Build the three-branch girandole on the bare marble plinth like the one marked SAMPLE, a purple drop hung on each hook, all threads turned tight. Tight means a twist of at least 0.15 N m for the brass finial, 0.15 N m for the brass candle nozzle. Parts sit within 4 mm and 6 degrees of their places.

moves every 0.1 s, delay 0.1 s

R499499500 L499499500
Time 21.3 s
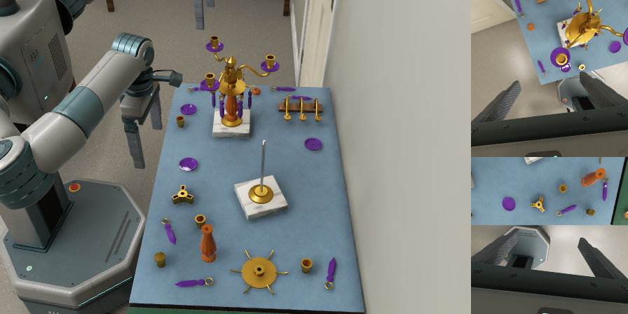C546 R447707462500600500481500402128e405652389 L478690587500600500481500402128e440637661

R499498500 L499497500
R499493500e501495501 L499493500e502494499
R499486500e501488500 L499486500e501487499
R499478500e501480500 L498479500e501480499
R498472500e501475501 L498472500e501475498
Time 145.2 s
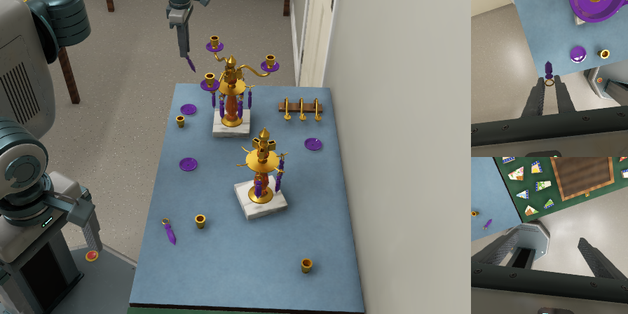C546 R434665345499600500449500414128e370610290 L458726596500600500479500402021e376642597

L496426461500531500500e496468498
L503431454500532501500e509470501
L510436448499533501500e520475504
L518442443499534501500e535479507
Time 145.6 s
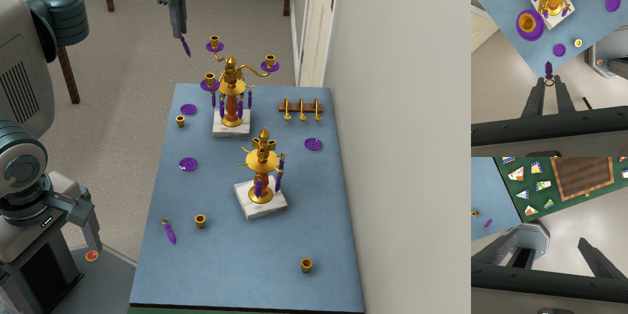C546 R434665345500600500449500414128e370610290 L458701583501600501447501415021e373630596

L524446441499534500500e547484508
L529451439499535500500e558487509
L533455437499535500500e570491508
L535459435499536500500e581495505
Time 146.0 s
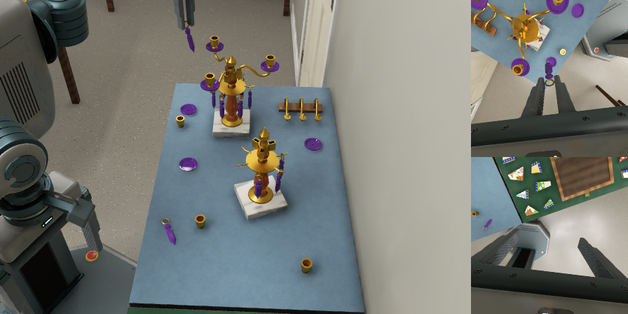C546 R434665345500600500449500414128e370610290 L466684564500600501419501442021e386624598

L537462434499536500500e589500501
L538467433499536500500e596505495
L539471431500536500500
L539476429500537500500e606507478
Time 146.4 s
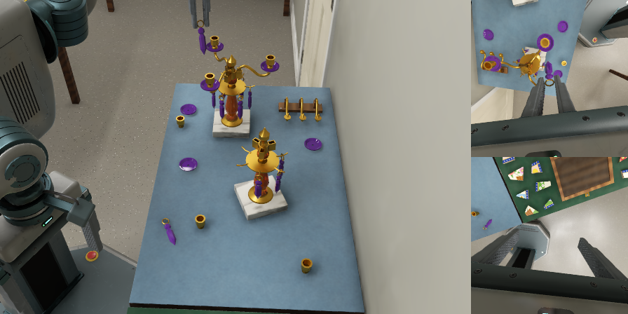C546 R434665345500600500449500414128e370610290 L478672543500600500402500478021e413623599

L539483427499536500500
L537492425499536500500
L533503424499535500500
L527516425499535500500
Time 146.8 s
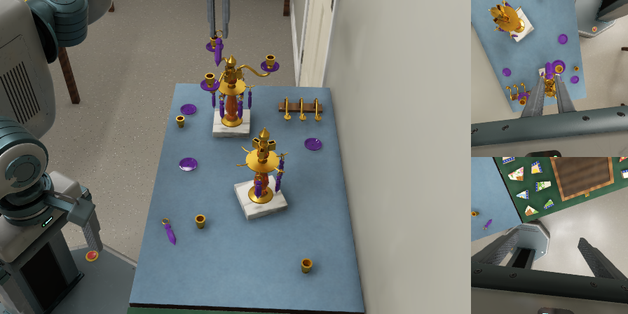C546 R434665345500600500449500414128e370610290 L491667519500600500402500519021e448627590

L521529428500534500500
L513542433500533500500e559529453
L506552438500532499500
L500559444499531499500
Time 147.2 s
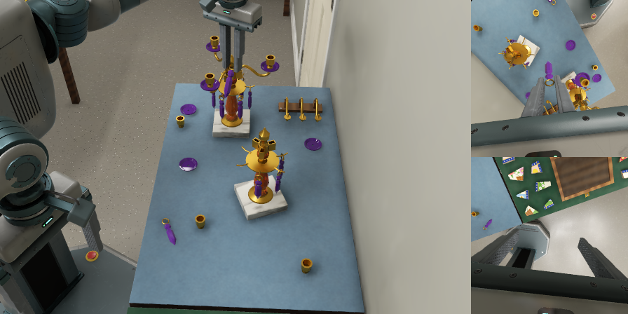C546 R434665345499600500449500414128e370610290 L498677496499600501417499555021e475638573

L495565450499531499500
L492569455499530500500
L490571459499529500500
L490571462499527500500
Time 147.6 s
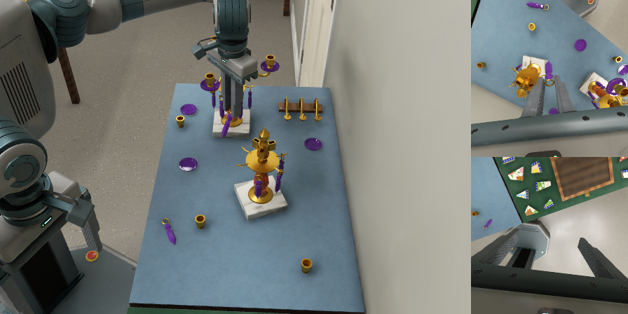C546 R434665345500600500449500414128e370610290 L497699479500600501441499581021e485648562

L491570464499524499500
L496561468499519499500
L503548473499513499500
L507531481
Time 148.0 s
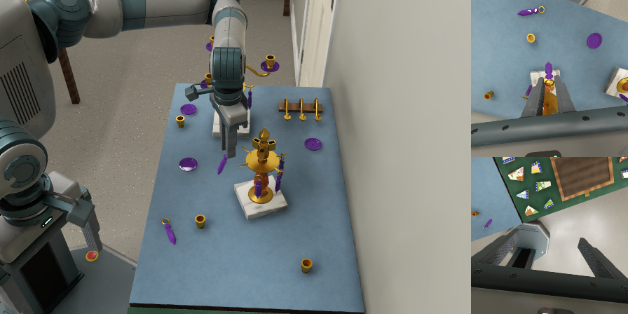C546 R434665344500600500449500414128e370610290 L495721467500600500464500593021e489661552

L506516489500503500500
L502506496500501500500
hold
hold
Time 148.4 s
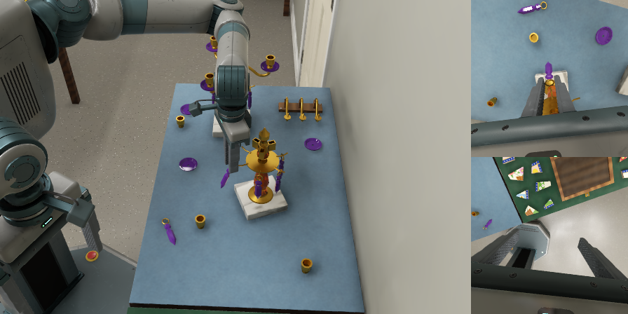C546 R434665344500600500449500414128e370610290 L497728464500600500468500595021e491666548

hold
L502500501
L504502502
L508503504
L510504505
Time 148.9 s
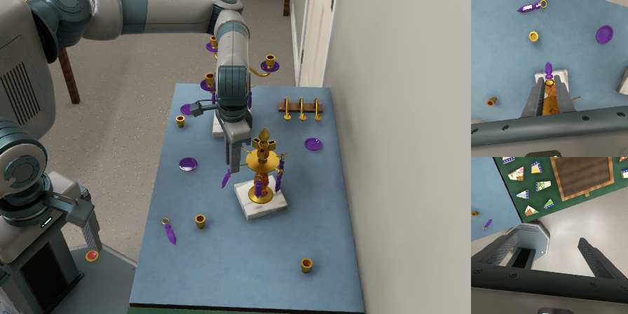C546 R434665344500600500449500414128e370610290 L498728464500600500468500595021e490666548

L512505505
L511506504
L509505503
L506504502
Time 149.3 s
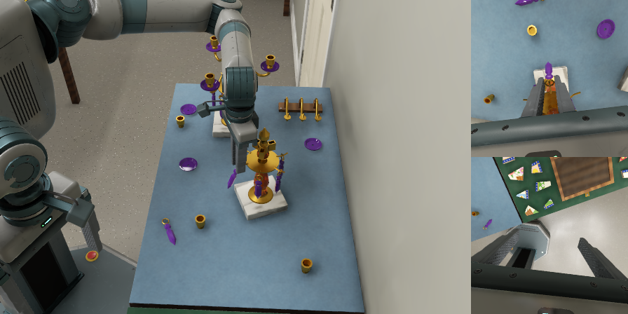C546 R434665345500600500449500414128e370610290 L502730465500600500468500595021e490666549

hold
hold
hold
hold
L499499500500500499511
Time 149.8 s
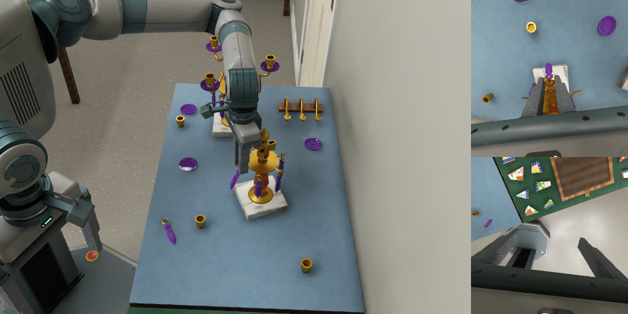C546 R434665344500600500449500414128e370610290 L504731466500600500468500595021e490666549

hold
hold
hold
hold
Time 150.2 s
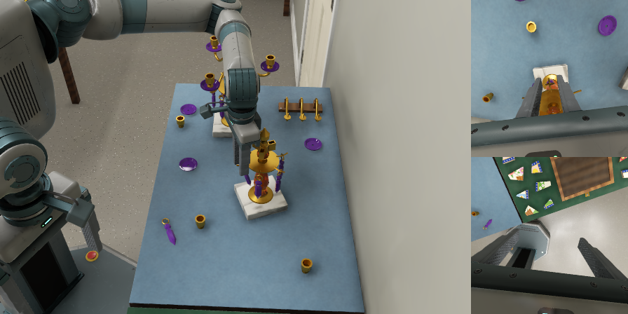C546 R434665344500600500449500414128e370610290 L504731466500600500468500595032e489666549

hold
hold
hold
hold
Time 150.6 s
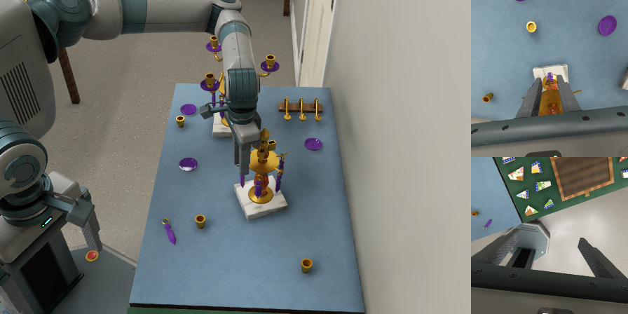C546 R434665344500600500449500414128e370610290 L504731466500600500468500595032e489666550

Le502496500
Le504489500
Le506482500
Le507478500
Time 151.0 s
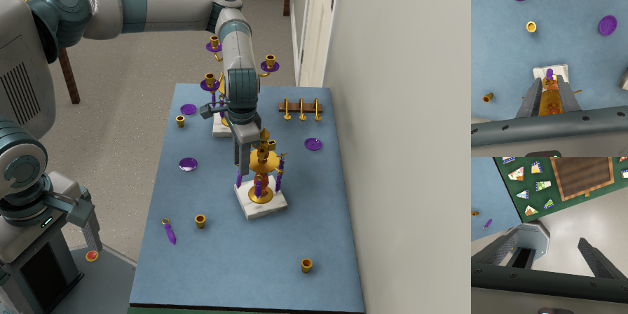C546 R434665345500600500449500414128e370610290 L504731466501600500468500595032e490665550

Le507477499
Le507476499
Le507477497
Le506479498
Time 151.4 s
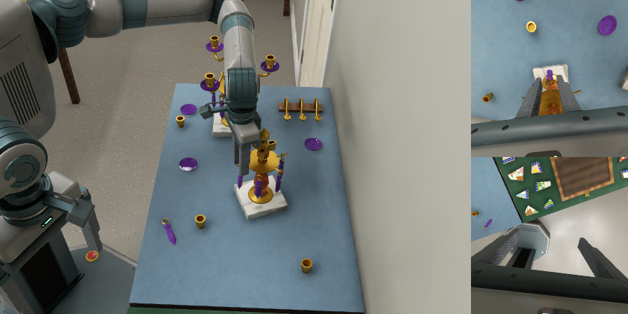C546 R434665344500600500449500414128e370610290 L504731466501600500468500595032e492657550

Le506479497
Le506479496
Le506479495
Le506477495
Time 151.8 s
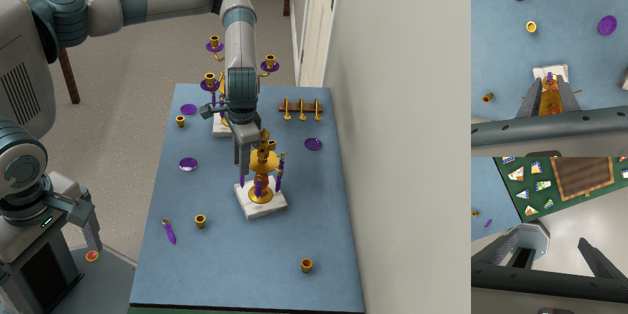C546 R434665345500600500449500414128e370610290 L504731466501600500468500595032e494650549

hold
Le503489497
hold
hold
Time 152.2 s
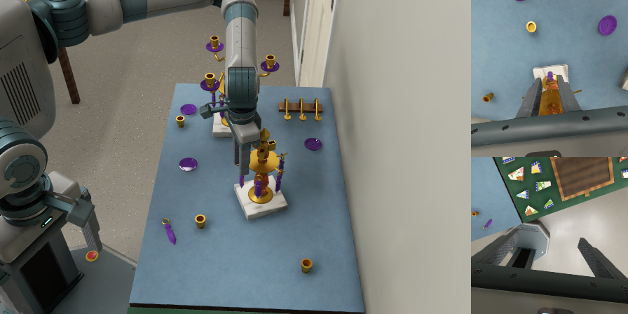C546 R434665344500600500449500414128e370610290 L504731466501600500468500595032e495644548

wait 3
L499498500
L499489500
L497480500500499500500
L491473496500494500500
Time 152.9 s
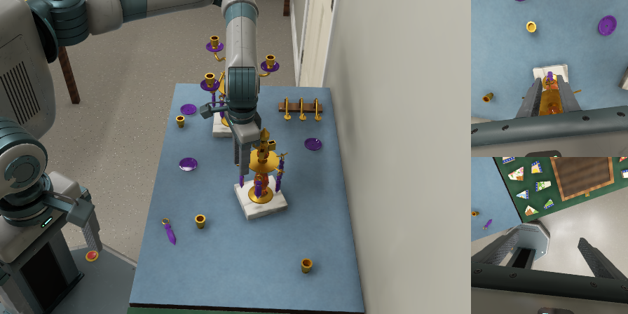C546 R434665344500600500449500414128e370609290 L504730466500600500468500595032e495644548

L482473492500487499500
L467479483501476498500e511494482
L455489476502467497500e518499467
L447504472503460497500e523509455
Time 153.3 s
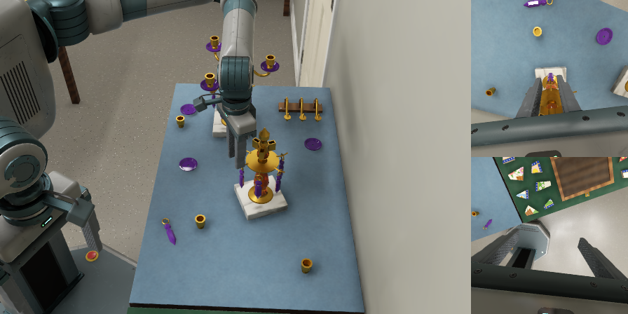C546 R434665345500600500449500414128e370609290 L499722464501600500456500590032e496641547

L447517473503456497500e523518448
L450529476504454497500e521528443
L453536478504453498500e517534443
L455542480504452498500
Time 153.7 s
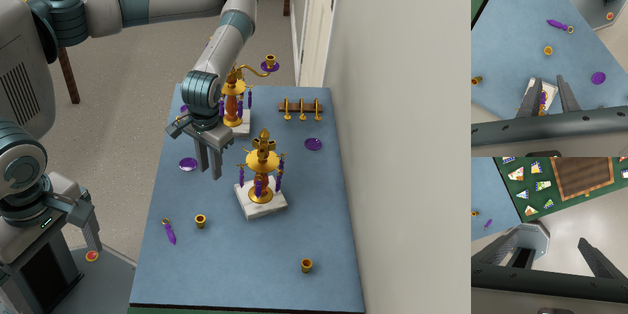C546 R434665344500600500449500414128e370610290 L482726455504600505420500560032e503645532

L456545483504452499500
L453547490504452499500
L449547499505452500500
L450544508504457501500
